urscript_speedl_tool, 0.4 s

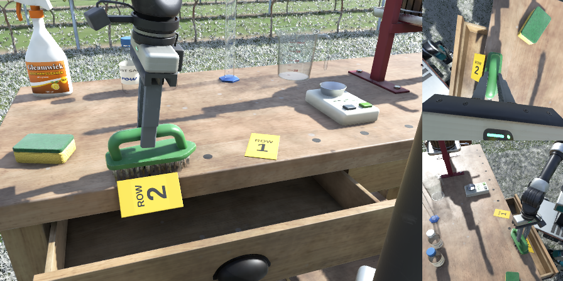R -112 276 554, -16 99 5, -34 -11 94, 25. Camera 1230, 0 46 89, 100 0 0

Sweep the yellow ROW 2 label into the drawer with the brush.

speedl(in_tool([-0.142, 0.066, -0.076, 0.00, 0.00, 0.00]), a=5)
rq_move(254)
